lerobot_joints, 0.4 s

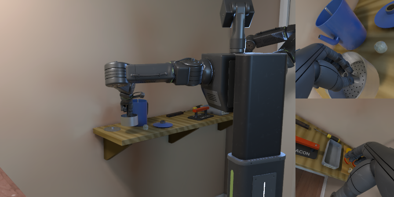R joints -12 125 17 120 93 -48 49, 482 -298 292, 0 0 -100, 100 0 0, 81, tips 13 -10 103, 18 89 104, 3 90 105, -11 90 102, -24 88 86. L joints 103 85 -121 115 69 -38 23, 469 362 87, 0 0 -100, -96 27 0, 5, tips 13 -31 105, 20 -48 105, 5 -50 105, -8 -34 51, -18 -33 46. Torso joints 744. Base. Camera -1156 837 490, 93 -33 -18, -34 -94 0
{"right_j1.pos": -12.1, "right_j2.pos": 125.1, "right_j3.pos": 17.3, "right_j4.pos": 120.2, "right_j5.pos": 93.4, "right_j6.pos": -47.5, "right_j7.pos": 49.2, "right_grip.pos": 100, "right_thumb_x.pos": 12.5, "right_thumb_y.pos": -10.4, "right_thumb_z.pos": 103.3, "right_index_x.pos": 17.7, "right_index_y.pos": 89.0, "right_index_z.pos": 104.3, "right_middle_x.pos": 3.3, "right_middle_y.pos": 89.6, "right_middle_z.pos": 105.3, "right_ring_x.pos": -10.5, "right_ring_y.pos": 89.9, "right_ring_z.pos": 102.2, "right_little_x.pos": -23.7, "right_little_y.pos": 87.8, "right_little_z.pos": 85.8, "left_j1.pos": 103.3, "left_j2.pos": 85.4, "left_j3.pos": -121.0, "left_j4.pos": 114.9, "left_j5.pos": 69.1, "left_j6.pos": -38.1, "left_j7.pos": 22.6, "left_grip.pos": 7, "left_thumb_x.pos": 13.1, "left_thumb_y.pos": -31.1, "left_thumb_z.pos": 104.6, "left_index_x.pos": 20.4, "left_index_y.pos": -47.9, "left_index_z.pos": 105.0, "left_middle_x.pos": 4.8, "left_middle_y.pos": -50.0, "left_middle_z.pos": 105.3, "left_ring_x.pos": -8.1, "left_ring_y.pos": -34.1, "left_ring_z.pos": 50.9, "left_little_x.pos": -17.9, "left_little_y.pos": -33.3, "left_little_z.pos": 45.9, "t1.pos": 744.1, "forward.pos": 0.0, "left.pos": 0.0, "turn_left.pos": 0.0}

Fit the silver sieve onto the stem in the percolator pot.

{"right_j1.pos": -12.1, "right_j2.pos": 125.1, "right_j3.pos": 17.3, "right_j4.pos": 120.1, "right_j5.pos": 93.4, "right_j6.pos": -47.5, "right_j7.pos": 49.2, "right_grip.pos": 100, "right_thumb_x.pos": 12.5, "right_thumb_y.pos": -10.3, "right_thumb_z.pos": 103.3, "right_index_x.pos": 17.8, "right_index_y.pos": 89.0, "right_index_z.pos": 104.3, "right_middle_x.pos": 3.3, "right_middle_y.pos": 89.6, "right_middle_z.pos": 105.3, "right_ring_x.pos": -10.6, "right_ring_y.pos": 89.9, "right_ring_z.pos": 102.2, "right_little_x.pos": -23.7, "right_little_y.pos": 87.8, "right_little_z.pos": 85.8, "left_j1.pos": 109.9, "left_j2.pos": 79.0, "left_j3.pos": -111.7, "left_j4.pos": 112.0, "left_j5.pos": 80.0, "left_j6.pos": -51.4, "left_j7.pos": 21.1, "left_grip.pos": 0, "left_thumb_x.pos": 14.1, "left_thumb_y.pos": -39.0, "left_thumb_z.pos": 101.5, "left_index_x.pos": 19.0, "left_index_y.pos": -43.9, "left_index_z.pos": 104.0, "left_middle_x.pos": 4.7, "left_middle_y.pos": -44.9, "left_middle_z.pos": 103.2, "left_ring_x.pos": -8.1, "left_ring_y.pos": -35.1, "left_ring_z.pos": 48.9, "left_little_x.pos": -17.8, "left_little_y.pos": -34.0, "left_little_z.pos": 45.0, "t1.pos": 744.1, "forward.pos": 0.0, "left.pos": -0.1, "turn_left.pos": 0.0}
